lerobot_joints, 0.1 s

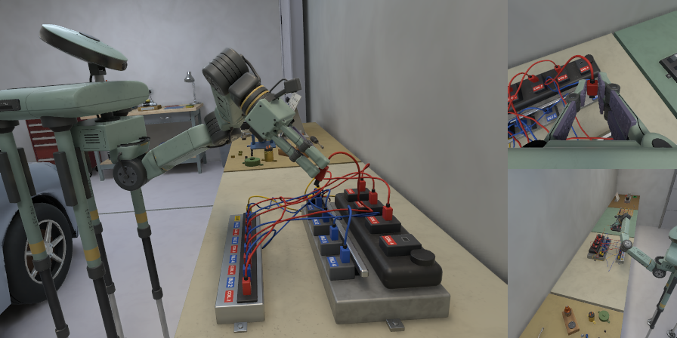R joints -7 111 71 71 113 88 -54, 870 -319 275, 71 -12 -70, -17 -99 1, 18. Torso joints 590. Base. Camera 935 -916 447, -29 91 -29, 96 28 -8
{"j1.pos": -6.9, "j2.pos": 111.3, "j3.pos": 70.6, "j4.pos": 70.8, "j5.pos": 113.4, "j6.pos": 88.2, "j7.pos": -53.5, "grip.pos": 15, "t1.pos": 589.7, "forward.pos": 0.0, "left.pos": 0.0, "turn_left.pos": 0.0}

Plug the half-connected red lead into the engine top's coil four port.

{"j1.pos": -0.6, "j2.pos": 110.9, "j3.pos": 76.2, "j4.pos": 60.7, "j5.pos": 122.3, "j6.pos": 83.3, "j7.pos": -56.4, "grip.pos": 0, "t1.pos": 591.5, "forward.pos": -0.1, "left.pos": -0.1, "turn_left.pos": 0.0}
